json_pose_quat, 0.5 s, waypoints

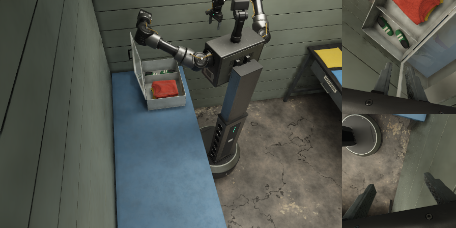R 499 -184 522, 0 0 -100, 99 10 0, 91. L 592 384 499, 17 -19 -97, -9 97 -21, 26. Base. Camera -953 1028 1772, 53 -29 -80, -48 -88 0
{"right": {"position": [0.499, -0.184, 0.522], "rotation": [0.002, 0.669, 0.743, 0.001], "gripper": 0.091}, "left": {"position": [0.592, 0.384, 0.499], "rotation": [0.079, -0.053, 0.990, -0.102], "gripper": 0.026}, "base": [0.000, 0.000, 0.000]}

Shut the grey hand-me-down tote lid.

{"right": {"position": [0.499, -0.185, 0.521]}, "left": {"position": [0.586, 0.479, 0.513], "rotation": [0.097, 0.068, 0.985, -0.125]}}
